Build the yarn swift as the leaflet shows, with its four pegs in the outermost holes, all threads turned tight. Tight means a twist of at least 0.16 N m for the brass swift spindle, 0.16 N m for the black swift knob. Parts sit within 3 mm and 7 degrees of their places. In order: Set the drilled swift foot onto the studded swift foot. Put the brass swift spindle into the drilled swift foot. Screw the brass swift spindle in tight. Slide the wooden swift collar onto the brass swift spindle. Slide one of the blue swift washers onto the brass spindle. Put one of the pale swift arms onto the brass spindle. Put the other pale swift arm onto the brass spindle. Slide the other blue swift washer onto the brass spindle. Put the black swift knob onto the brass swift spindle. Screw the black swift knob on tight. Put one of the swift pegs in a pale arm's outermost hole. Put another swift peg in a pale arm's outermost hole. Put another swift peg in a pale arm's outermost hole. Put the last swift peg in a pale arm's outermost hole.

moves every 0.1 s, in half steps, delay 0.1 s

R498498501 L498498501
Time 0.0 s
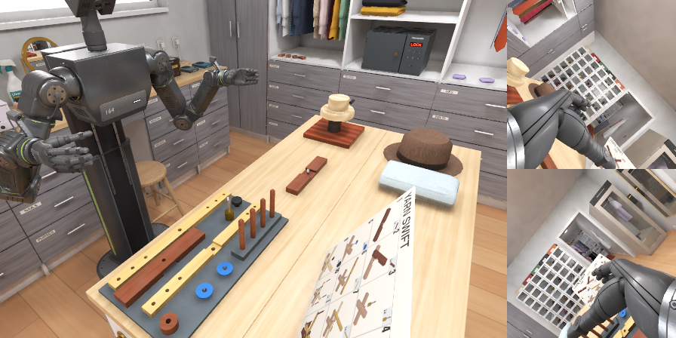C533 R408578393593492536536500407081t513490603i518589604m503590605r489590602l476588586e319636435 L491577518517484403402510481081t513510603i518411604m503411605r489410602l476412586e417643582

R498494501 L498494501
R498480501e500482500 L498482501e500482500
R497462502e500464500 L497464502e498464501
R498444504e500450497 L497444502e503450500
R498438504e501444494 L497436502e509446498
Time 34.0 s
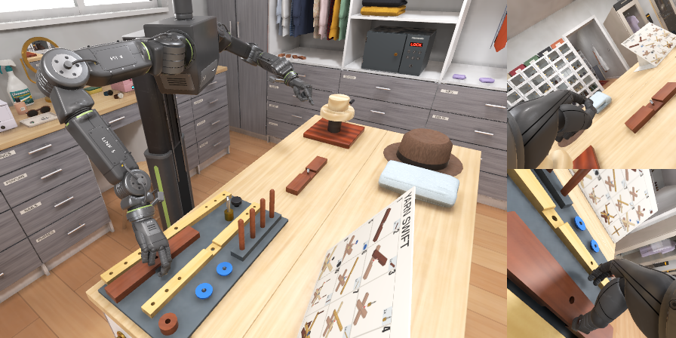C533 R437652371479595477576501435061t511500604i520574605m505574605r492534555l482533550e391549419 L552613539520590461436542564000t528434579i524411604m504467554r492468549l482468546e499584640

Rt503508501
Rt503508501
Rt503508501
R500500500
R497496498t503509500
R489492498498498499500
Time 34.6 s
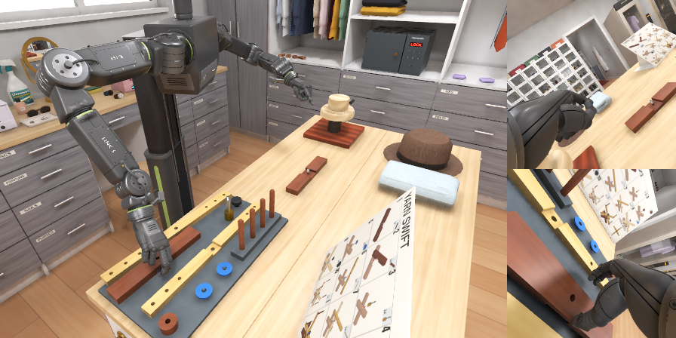C533 R437651371479595477576501435058t512503604i520574605m505574605r492534555l482533550e392549419 L552613539520590461436542564000t528434579i524411604m504467554r492468549l482468546e499584640

R479492496498496499500
R470494495498494499500
R469500496500494500500t500499500
R475504498t498495500
R486510500t498494500
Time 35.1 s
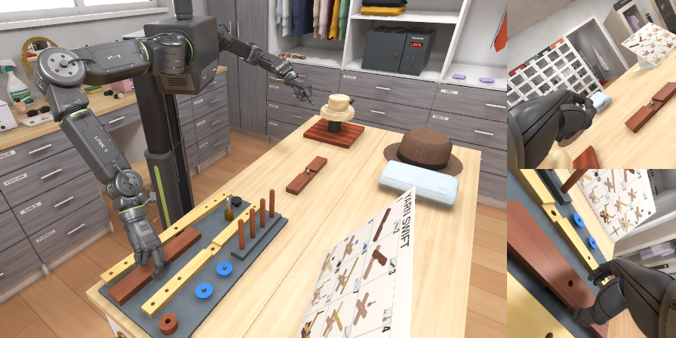C533 R432651369480595476578500438051t514510604i520574605m505574605r492534555l482533550e388549421 L552613539520590461436542564000t528434579i524411604m504467554r492468549l482468546e499584640

R493514500
R497514501
R499512502
R499508502
hold
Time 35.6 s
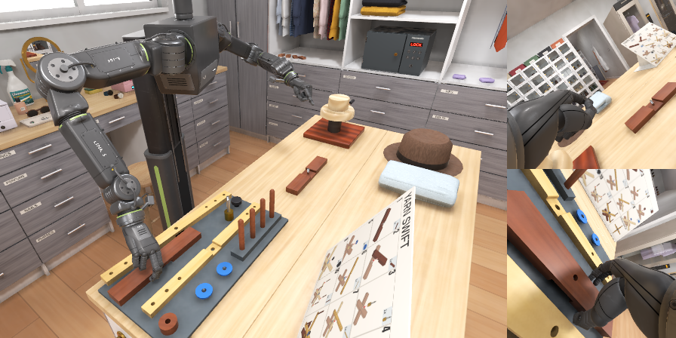C533 R431654369480595476578500438056t513505604i520574605m505574605r492534555l482533550e388551422 L552613539520590461436542564000t528434579i524411604m504467554r492468549l482468546e499584640

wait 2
Rt500503500i500498500m500498500
Rt500506500i500496500m500495500
Ri500495500
Rt500505500i500495500m500495500
Rt500505500i500495500m500495500
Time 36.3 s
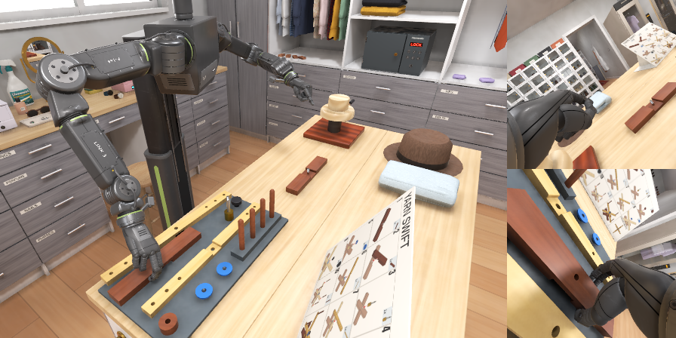C533 R431654369480595476578501438048t513509604i520571605m505570606r492534555l482533550e388552422 L552613539520590461436542564000t528434579i524411604m504467554r492468549l482468546e499584640

Ri500495500m500499500
Rt499500500i500495500
Rt500505500i500498500m500497499
Rt501521496i499491498m500489497r500500498l500500499
Rt503535490i498484497m500483495l501500498
Rt504538486i498481495m499481494r500500497
R501488503t504538486i498480495m499480494l501500498
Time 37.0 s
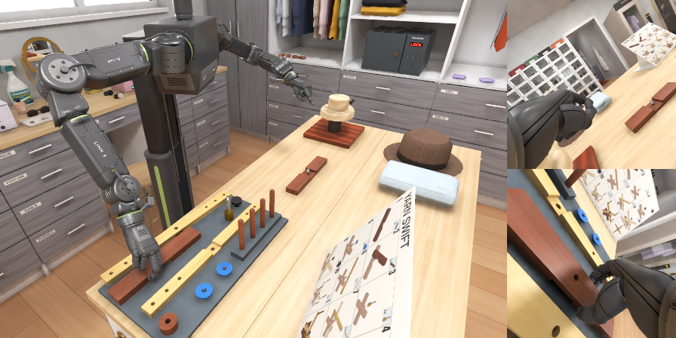C533 R431654369480595476578501438039t513514604i520566605m506566605r492534554l482533548e388552422 L552613539520590461436542564000t528434579i524411604m504467554r492468549l482468546e499584640

R501478503i498479495r500500498l501500498
R499470502r500500498
R499466502i499479495r500500498l500500498
R499462502
R501458506r500500498l500500498
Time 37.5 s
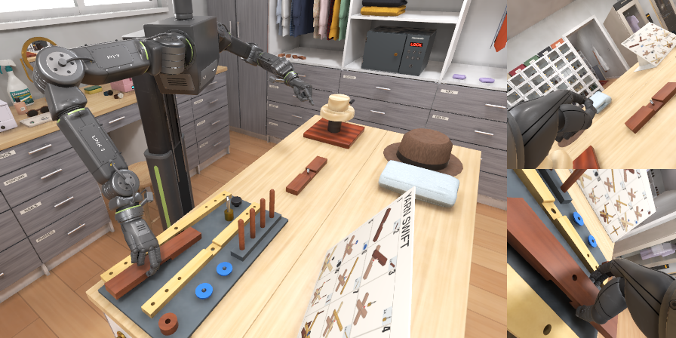C533 R431649369480595476578501438039t513514605i520565605m505566605r492534551l483533546e388548422 L552613539520590461436542564000t528434579i524411604m504467554r492468549l482468546e499584640

R513450516501498498500
R528440526501494498500
R550432545501490498500r500501498l500501499
R568426561501484498500
R583428574501474498500
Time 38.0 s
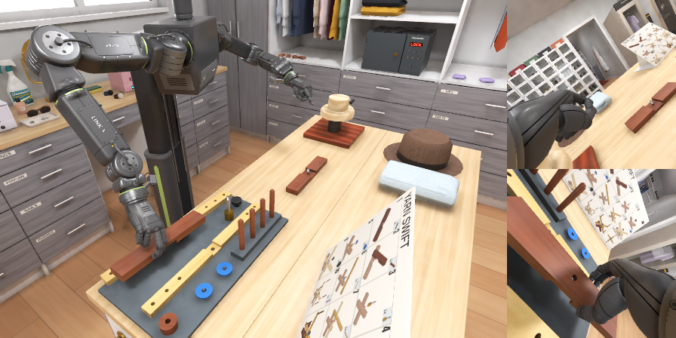C533 R437637374482595476581500441039t513514605i520565605m505566605r492534548l482533544e388538423 L552613539520590461436542564000t528434579i524411604m504467554r492468549l482468546e499584640

R590434581501466498500
R595444584501462498500
R597450585501460498500r499501499l500501499
R599456586504458498500
R600462588504458498500
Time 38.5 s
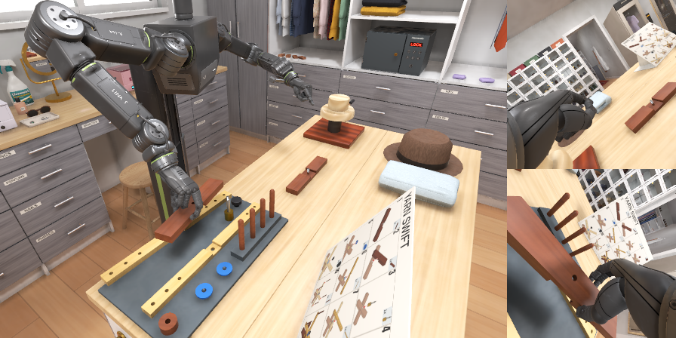C533 R458624391489595472593500463039t513514605i520565605m505566605r492535547l482534543e393526423 L552613539520590461436542564000t528434579i524411604m504467554r492468549l482468546e499584640

R600468588504458498500
R602472589503458499500
R602476589503458499500
R601480590504458498500
R603486591504460498500
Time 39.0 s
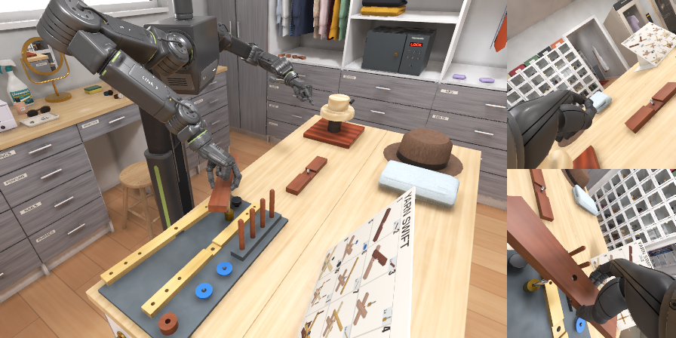C533 R481618409497596472600501494039t513514605i520565605m505566605r491535547l482535543e405523417 L552613539520590461436542564000t528434579i524411604m504467554r492468549l482468546e499584640

R604490590504460498500
R604496590503458499500
R605500588503458499500
R605504588504458498500
R605508588504460498500
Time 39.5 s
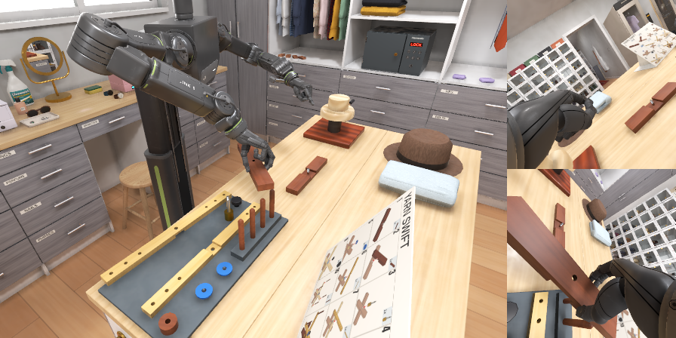C533 R504618428505596474597502525039t513514605i520565605m505566605r491535547l482535543e421531409 L552613539520590461436542564000t528434579i524411604m504467554r492468549l482468546e499584640

R603512584502460497500
R601518583503460499500
R602524586503458499500
R604528590503458499500
R603534591503456499500
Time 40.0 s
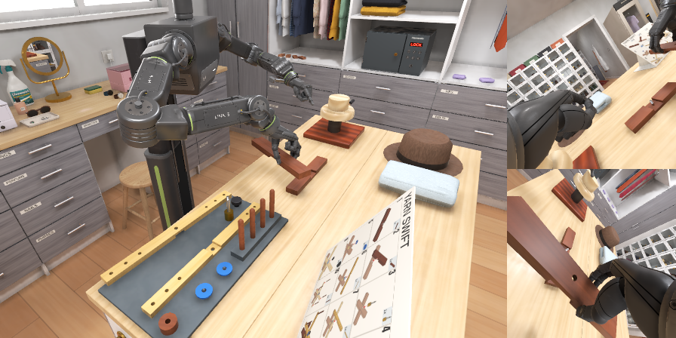C533 R526622446512597479585501552039t513514605i520565605m505566605r491535547l482535543e434573408 L552613539520590461436542564000t528434579i524411604m504467554r492468549l482468546e499584640

R601540590502458501500
R598548588502460501500
R594556583501464498500
R587566576501470498500
R579574566501478498500
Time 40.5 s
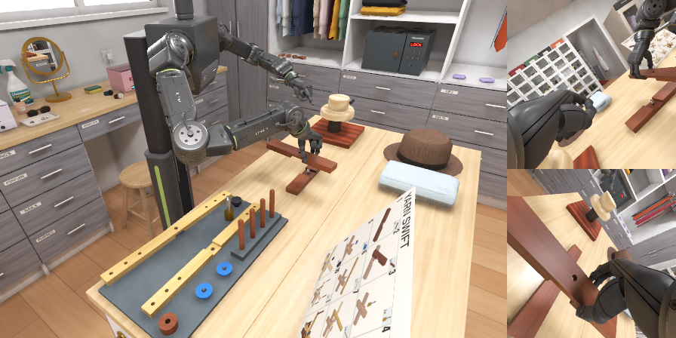C533 R548632465516597485566501575039t513514605i520565605m505566605r491535547l482535543e458595422 L552613539520590461436542564000t528434579i524411604m504467554r492468549l482468546e499584640

R556572549500486500500
R535562530
R515540514
R504520505
hold
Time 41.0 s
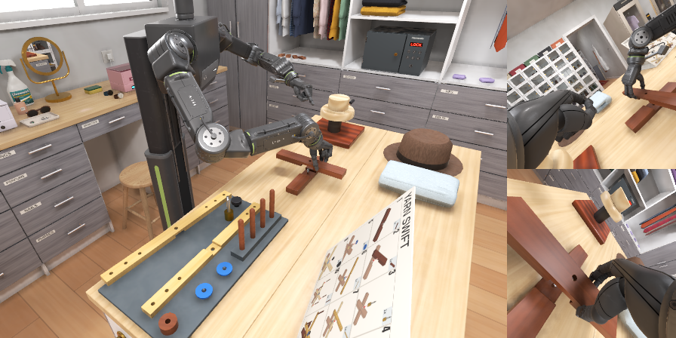C533 R558646473517598486559501580039t513514605i520565605m505566605r491535547l482535543e469601433 L552614539520590461436542564000t528434579i524411604m504467554r492468549l482468546e499584640

hold
hold
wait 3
R497498498
hold
hold
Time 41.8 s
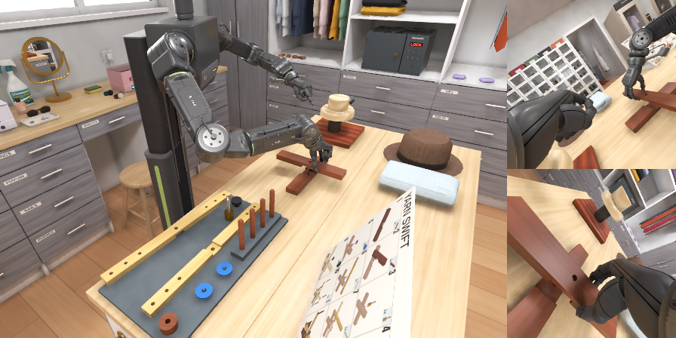C533 R558646473518597486560501580039t513514605i520565605m505566605r491535547l482535543e469601434 L552613539520590461436542564000t528434579i524411604m504467554r492468549l482468546e499584640

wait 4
R496506499498500499500
R493514500498498499500
R493520500
R494518501
R496514499
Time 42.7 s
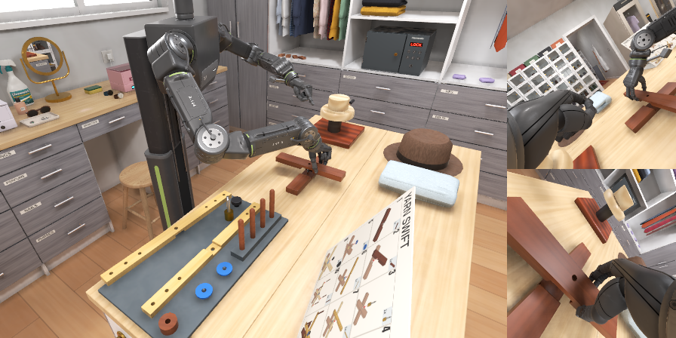C533 R558648473518597485559501581039t513514605i520565605m505566605r491535547l482535543e469602434 L552613539520590461436542564000t528434579i524411604m504467554r492468549l482468546e499584640

R497510501
R497508501
R497508501
R497510501
R497510501
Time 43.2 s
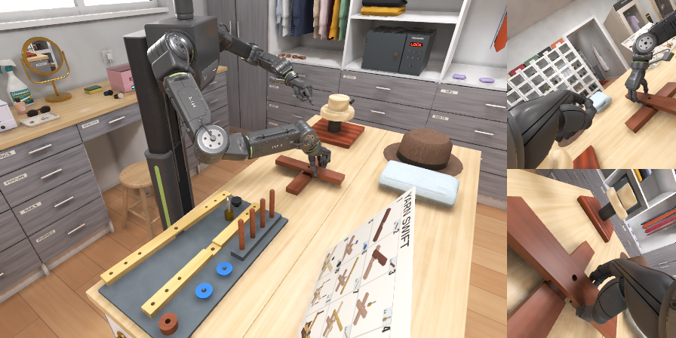C533 R558651473518597485559501581039t513514605i520565605m505566605r491535547l482535543e468603434 L552613539520590461436542564000t528434579i524411604m504467554r492468549l482468546e499584640

R497510501
R497508501
R499506502
R499504502500498500500
R498502499500500500500
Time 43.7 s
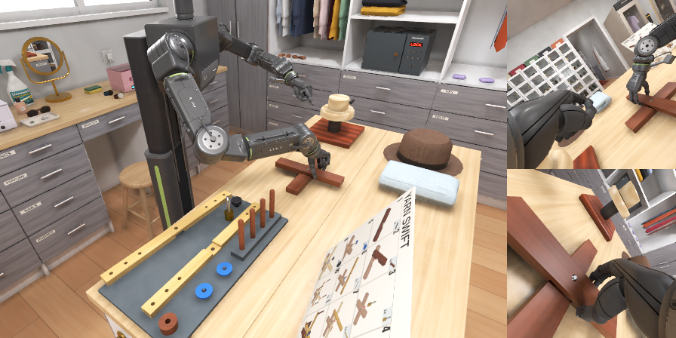C533 R558654473518597486559501581039t513514605i520565605m505566605r491535547l482535543e468604435 L552613539520590461436542564000t528434579i524411604m504467554r492468549l482468546e499584640

R497502498500502500500
hold
R497502501
R497504501
R499506502
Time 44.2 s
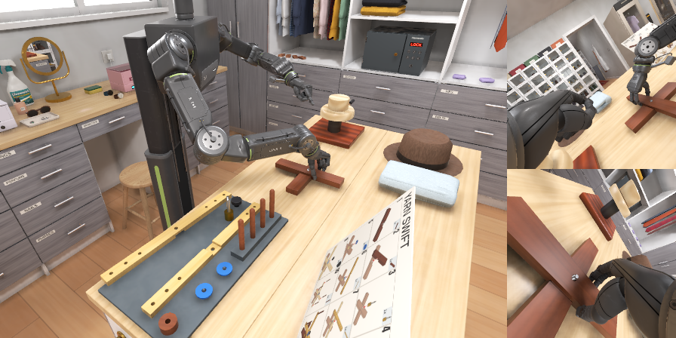C533 R558655473518597485559501581039t513514605i520565605m505566605r491535547l482535543e468604435 L552613539520590461436542564000t528434579i524411604m504467554r492468549l482468546e499584640

R497506501
R497506501
hold
hold
R497500501
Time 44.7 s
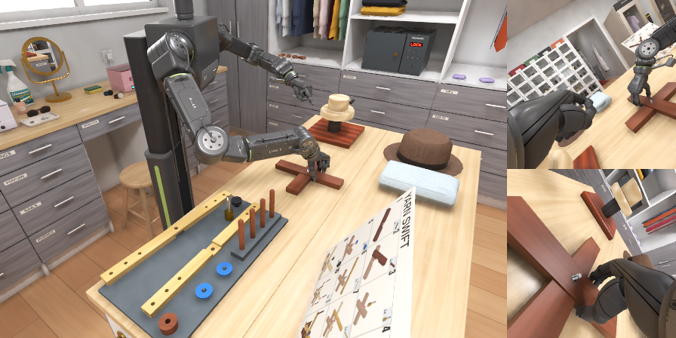C533 R558656473518597485559501581039t513514605i520565605m505566605r491535547l482535543e468604436 L552613539520590461436542564000t528434579i524411604m504467554r492468549l482468546e499584640

hold
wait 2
Rt502530491i498484497m500486497r500501500
R500496500t500511498i499495499m500495499
R500494500t500499500i500501500m500501500r500499500
R497490501t500499500r500499500
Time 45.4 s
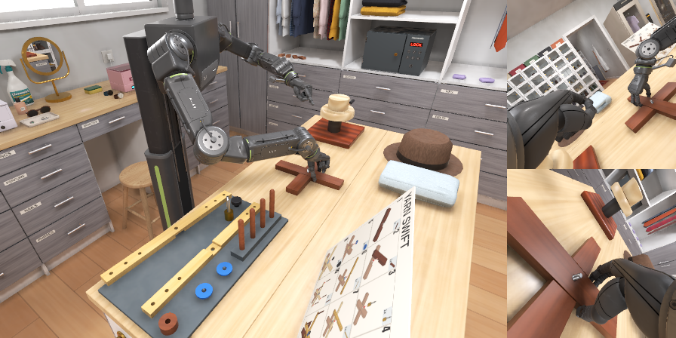C533 R558657473518597485559501581040t513514605i520566605m505566605r491536547l482535543e468604436 L552613539520590461436542564000t528434579i524411604m504467554r492468549l482468546e499584640

R497476501t500499500i500502500m500502500
R496456499501498498500t500499500i500502500m500502500
R493430496503500495500t500494499i500506500m500505500r500500501l500500501
R487406491508500488500t500491499i500509500m500509500r500500503l501498502
R477388485515502481500t500493500i500506500m500506500r500501504l500499503
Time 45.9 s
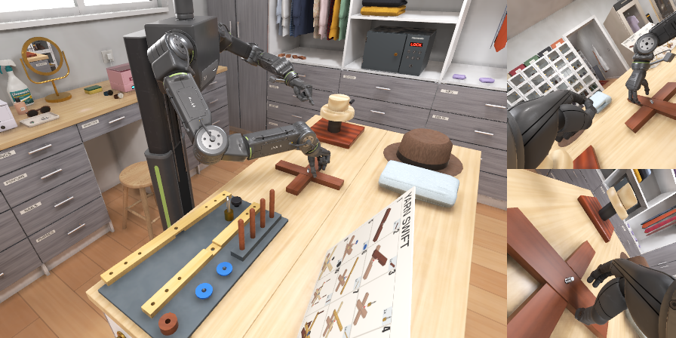C533 R557650473519597486559500581046t513510605i520569605m505569605r492535547l482535543e468603434 L552613539520590461436542564000t528434579i524411604m504467554r492468549l482468546e499584640

R465378477518504476500i500502500m500502500r500499505l501498504
R455374470516506479500t500500501i500499500r500499503l500499505
R447376465513508484500t500501500r500500502
R438382459507510493500r500500502
R430390454501512498500
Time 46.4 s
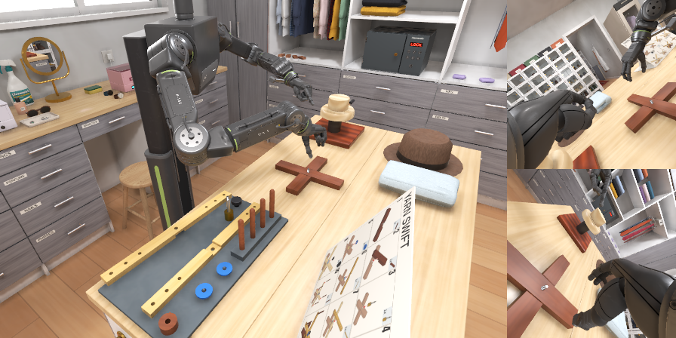C533 R551624468533594495561483578058t513504605i520574605m505575605r492534553l482532549e457595422 L552613539520590461436542564000t528434579i524411604m504467554r492468549l482468546e499584640

R421398448499512502500r500500502l500500501
R415408444498512503500
R406420439498512506500r500500501
R401432432499514509500
R401448435498512511500
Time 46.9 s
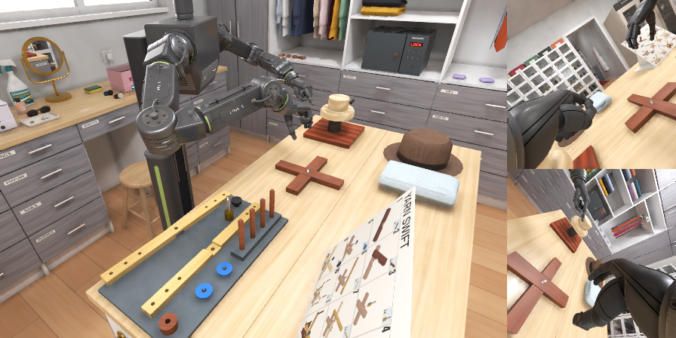C533 R534603457532594492567483572057t513504604i520574605m505574605r492534555l482532550e441577409 L552613539520590461436542564000t528434579i524411604m504467554r492468549l482468546e499584640

R406462443498510511500e417236498
R406476443498508511500e429256532
R401488432498512511500
R393506423496516509500
R390524420496516509500
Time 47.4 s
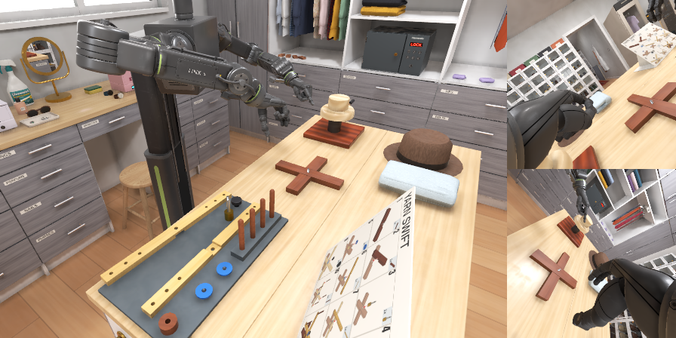C533 R513596444525596488573489567057t513504604i520574605m505574605r492534555l482532550e421529409 L552614539520590461436542564000t528434579i524411604m504467554r492468549l482468546e499584640

R391544421496516509500
R400562427498514511500
R410580433503514514500
R420596443510512518500
R434608452518512524500
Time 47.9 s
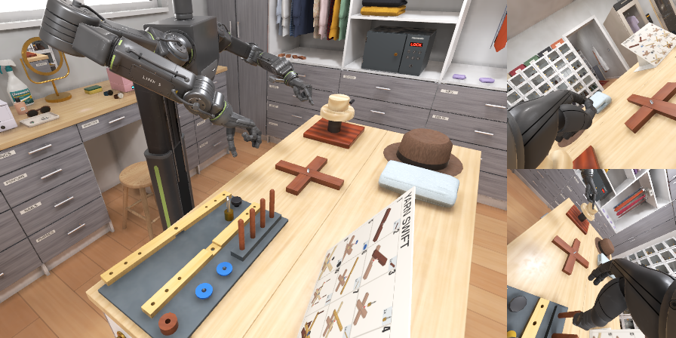C533 R491605428517597485581495559057t513504604i520574605m505574605r492534555l482532550e404524417 L552613539520590461436542564000t528434579i524411604m504467554r492468549l482468546e499584640

R449616462522508524500
R465608473522506521500
R479590484515504514500
R488560492507502507500
R493530500
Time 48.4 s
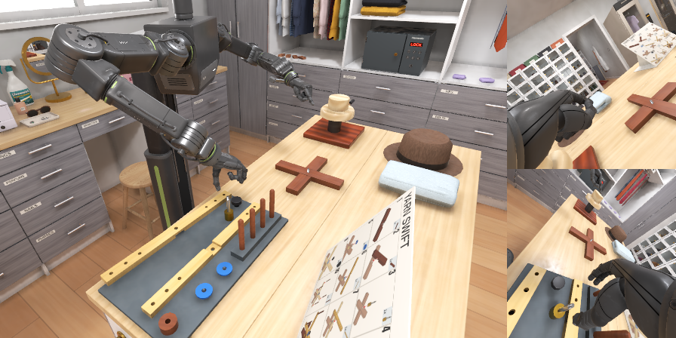C533 R481628420502600499585499553057t513504604i520574605m505574605r492534555l482532550e406537412 L552613539520590461436542564000t528434579i524411604m504467554r492468549l482468546e499584640

hold
R496502502
hold
hold
R500516500t500505500i500495500m500495500
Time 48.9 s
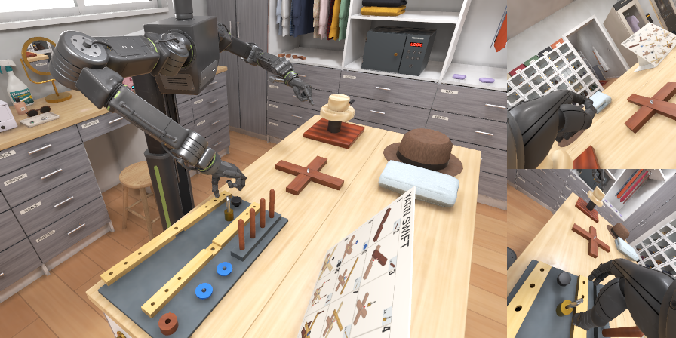C533 R480633420500600500585500553057t513504604i520574605m505574605r492534555l482532550e407540411 L552613539520590461436542564000t528434579i524411604m504467554r492468549l482468546e499584640

R499534502499500502500
R499552502t500505500i500495500m500495500
R498564503t500505500i500495500m500495500
R499568502t500502500i500499500m500499500
R499568502t500508499i500496499m500496499r500500499l501501499
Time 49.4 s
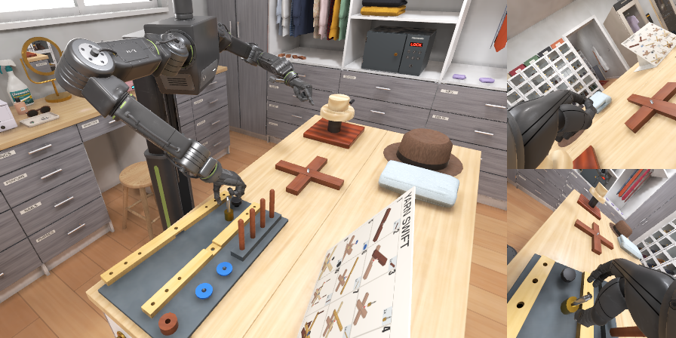C533 R480639420500600500585500553048t513509604i520569605m505569605r492534555l482532550e411544409 L552613539520590461436542564000t528434579i524411604m504467554r492468549l482468546e499584640

R497556501t499500500i500499500m500499500r500500501l501500500
R497542501t500507500i500496500m500496500r500500499l500500499
R497522501t500499500i500500501m500499500r500500501l500500501
Rt500499500
R499502502i500501500m500501500
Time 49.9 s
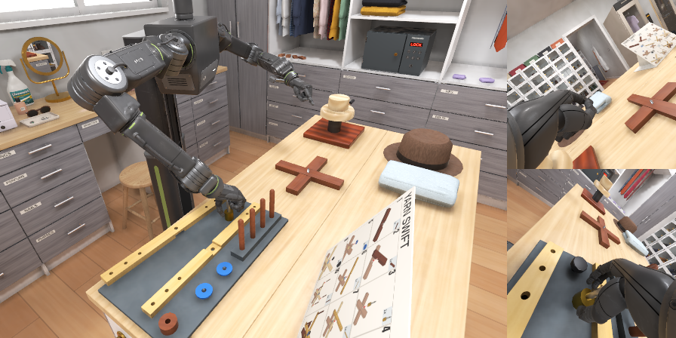C533 R480652420500600500585500553037t513516604i520565605m505565605r492534555l482533550e416551407 L552613539520590461436542564000t528434579i524411604m504467554r492468549l482468546e499584640

hold
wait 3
R498498503
R499498504
R499498504
hold
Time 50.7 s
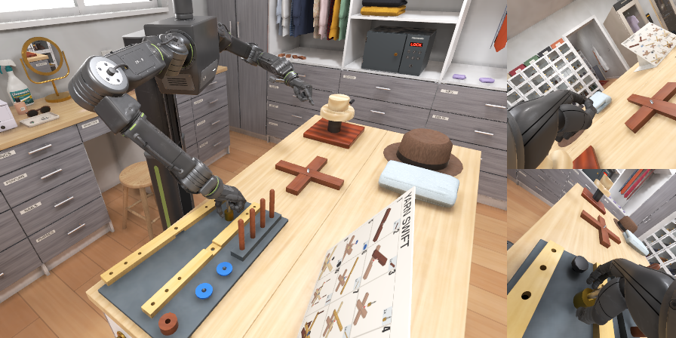C533 R480652420500600500585500553040t512513604i520566605m505566605r492534556l482533551e416551407 L552613539520590461436542564000t528434579i524411604m504467554r492468549l482468546e499584640

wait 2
Rt500506500i500494500m500495500
Rt500511500i500489500m500489500
Rt500512500i500488500m500488500
Rt500501500i500501500m500501500l500500499
Rt501505498i500502499m500503499r500500498l500500498
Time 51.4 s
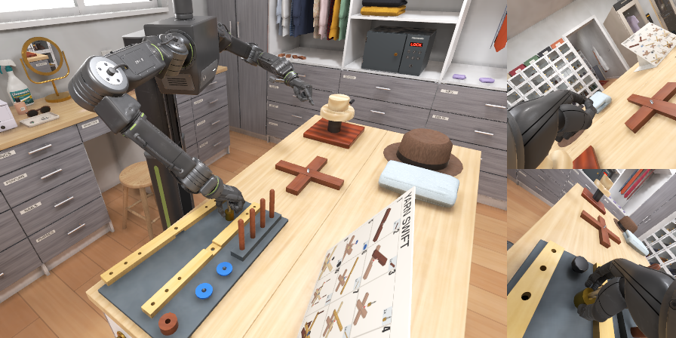C533 R480652420500600500585500553025t512519605i520557606m505557605r492534556l482533551e416551407 L552613539520590461436542564000t528434579i524411604m504467554r492468549l482468546e499584640

Rt501512496i499499498m500499497
Rt502516495i499494498m500495497r500500497l501500498
Ri499495499l501501498
Rt501514496i499491498m500492498r500500498
Rr500500498l500500498
